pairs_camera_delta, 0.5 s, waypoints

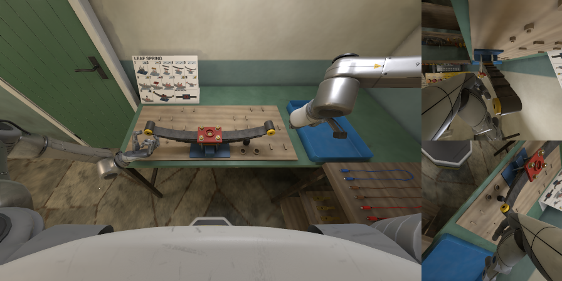R 392 -64 556, 77 3 64, -64 12 76, 23, tips 15 23 122, 17 78 123, 7 47 80, -11 44 71. L -281 -32 632, 37 -91 -19, -89 -29 -34, 28, tips 15 -20 122, 16 -81 124, 7 -47 77, -11 -44 69. Base. Head 0 55. Camera 693, 0 -57 -82

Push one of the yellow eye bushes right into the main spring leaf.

R: position x=-13 y=+7 z=+5 rotation rx=-0.6 ry=+1.4 rz=-5.9 grip=-22 thumb thumb_x=+3 thumb_y=+15 thumb_z=+0 index index_x=+2 index_y=-15 index_z=-1 middle middle_x=+0 middle_y=+0 middle_z=-1 ring ring_x=+0 ring_y=+0 ring_z=+0 | L: position x=-1 y=+7 z=-33 rotation rx=-5.6 ry=+2.3 rz=-5.6 grip=-1 thumb thumb_x=+0 thumb_y=-1 thumb_z=+0 index index_x=+0 index_y=+0 index_z=+0 middle middle_x=+0 middle_y=+0 middle_z=+3 ring ring_x=+0 ring_y=+0 ring_z=+1 | base forward=+0 left=+0 turn_left=+0.0
